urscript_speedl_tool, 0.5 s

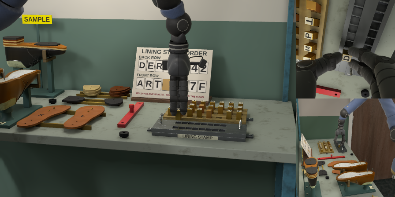R 93 421 1489, 1 100 5, -6 5 -100, 11, tips 0 -18 176, 15 14 177, -15 17 178. Base. Camera 1294, 0 25 97, 100 1 0

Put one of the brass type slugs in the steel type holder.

speedl(in_tool([-0.002, 0.001, 0.012, 0.00, 0.00, 0.00]), a=5)
rq_move(255)
set_thumb([0.000, 0.000, 0.000])
set_index([0.000, 0.000, 0.000])
set_middle([0.000, 0.000, 0.000])
set_base([0.000, 0.000, 0.000])
